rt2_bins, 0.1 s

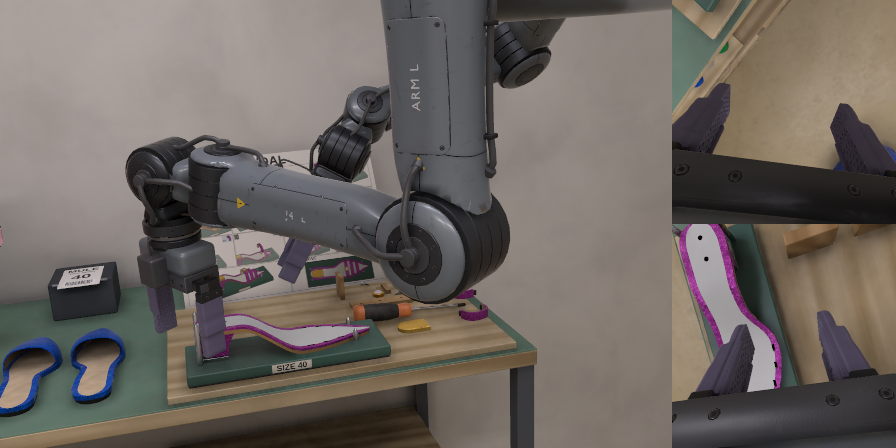R 484 -51 136, 35 35 -87, 68 -73 -2, 60. L 395 239 152, 4 -6 -100, -99 13 -5, 94. Base. Camera -291 793 504, 60 -76 -25, -79 -61 -7

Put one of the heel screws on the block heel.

0 132 111 126 123 134 124 100 128 128 128 128 128 128 0 128 128 128
